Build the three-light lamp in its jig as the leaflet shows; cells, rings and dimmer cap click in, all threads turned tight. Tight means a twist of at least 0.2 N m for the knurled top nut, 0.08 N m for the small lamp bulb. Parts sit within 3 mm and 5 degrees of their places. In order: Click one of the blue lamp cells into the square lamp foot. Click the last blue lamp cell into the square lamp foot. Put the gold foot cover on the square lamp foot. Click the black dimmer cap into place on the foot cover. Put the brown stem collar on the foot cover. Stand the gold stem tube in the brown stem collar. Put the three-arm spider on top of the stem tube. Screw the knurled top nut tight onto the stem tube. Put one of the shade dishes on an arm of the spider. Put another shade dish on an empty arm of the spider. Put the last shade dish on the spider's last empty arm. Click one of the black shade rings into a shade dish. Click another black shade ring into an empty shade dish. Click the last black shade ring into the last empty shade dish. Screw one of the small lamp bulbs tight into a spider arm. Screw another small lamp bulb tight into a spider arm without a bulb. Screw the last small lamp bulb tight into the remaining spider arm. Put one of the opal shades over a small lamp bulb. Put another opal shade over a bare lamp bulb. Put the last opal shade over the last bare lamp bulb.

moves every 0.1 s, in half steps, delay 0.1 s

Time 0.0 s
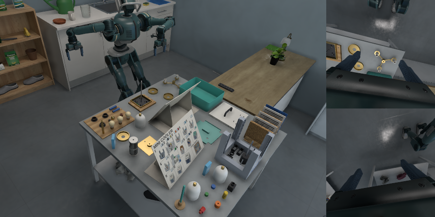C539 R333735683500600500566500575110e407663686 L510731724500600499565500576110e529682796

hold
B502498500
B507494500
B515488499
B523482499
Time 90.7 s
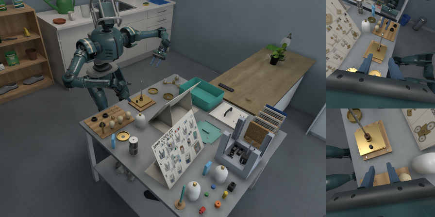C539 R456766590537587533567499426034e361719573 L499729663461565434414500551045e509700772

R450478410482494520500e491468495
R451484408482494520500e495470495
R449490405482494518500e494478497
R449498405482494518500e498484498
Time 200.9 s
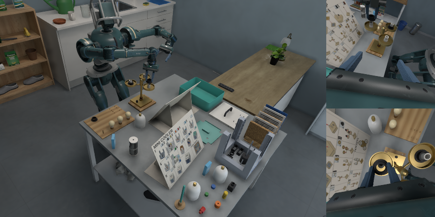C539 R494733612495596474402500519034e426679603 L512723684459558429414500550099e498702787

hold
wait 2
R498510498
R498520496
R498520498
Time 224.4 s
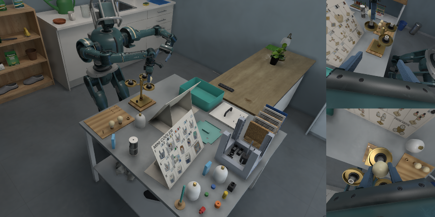C539 R494732612500600500490500400040e421685595 L512723684459558429414500550099e498702787

Re498496500
L500500500
hold
hold
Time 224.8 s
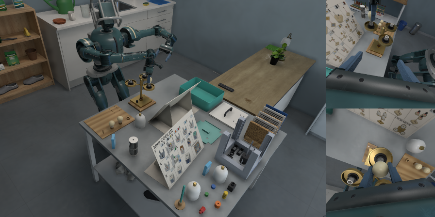C539 R493733612500600500491500400040e421685595 L511723684459558429414500550099e498702787

R502504500498548500500
R502502500498598500500
R502502500498612500500e500490502
R502502498496614502500
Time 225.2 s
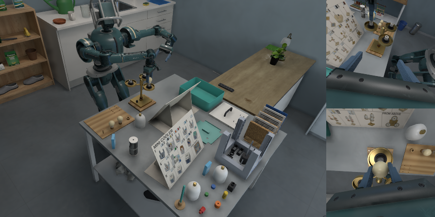C539 R494733612500600501447501415040e421685595 L511723684459558429414500550099e498702787

R502502498496614502500
R502502498496616502500e502488504
R500502498496614503500
R500502498496614503500
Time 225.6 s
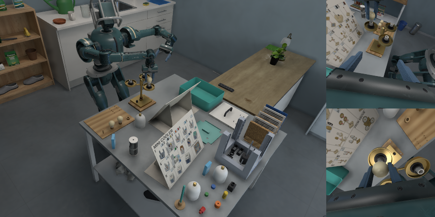C539 R494733612502600501401502485040e420683595 L511723684459558429414500550099e498702787

R500502498495614505500e505488511
R498502498497614506500
R498502500500616504500e505486509
R498502500500614504500
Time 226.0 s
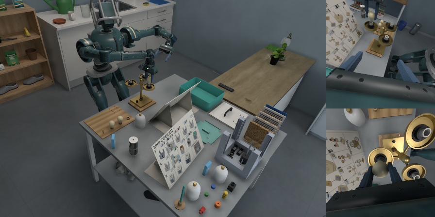C539 R494733612502600500425502566040e420681596 L512723684459558429414500550099e498702787

R498502500500612504500
R498502500500612504500e503490508
R498502500500614504500
R498502500500612502500e501488506
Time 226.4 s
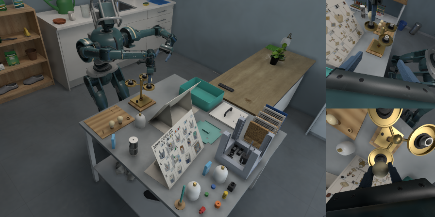C539 R494733612501600499502501600040e420678597 L512723684459558429414500550099e498702787

R498502502500612502500
R498502502498612502500e501486508
R500502502498614502500
R500502502498614502500e501484510
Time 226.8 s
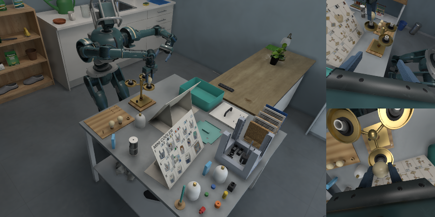C539 R494733612501600500578499563040e420675598 L512723684459558429414500550099e498702787

R500502502498614502500
R500502502498612504500
R500502502498614504500e504482515
R500502500498606504500
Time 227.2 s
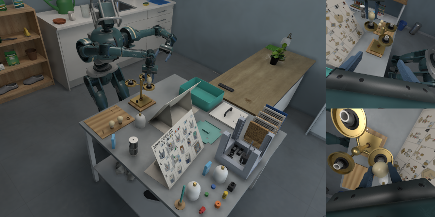C539 R494733612502600501598499481040e420672599 L511723684459558429414500550099e498702787

R500502500498564504500
R500502500500522504500
hold
hold
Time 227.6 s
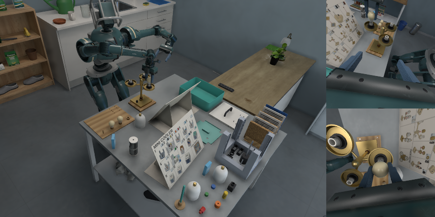C539 R494733612502600500583499444040e420670601 L511723684459558429414500550099e498702787

R500500500500500500500
hold
hold
hold
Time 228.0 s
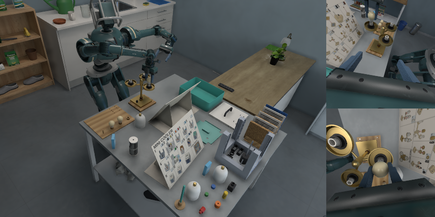C539 R494733612502600500583499444040e420670601 L512723684459558429414500550099e498702787

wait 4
R500500500500500500510
R500500500500500500509
hold
hold
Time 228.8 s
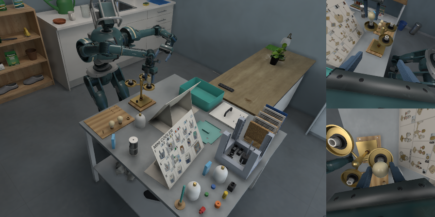C539 R494733612502600500583499444049e420670601 L512723684459558429414500550099e498702787

R500500500500488502500
R500502500502446504500
R500502500502406502500e503516494
R500502500502390500500
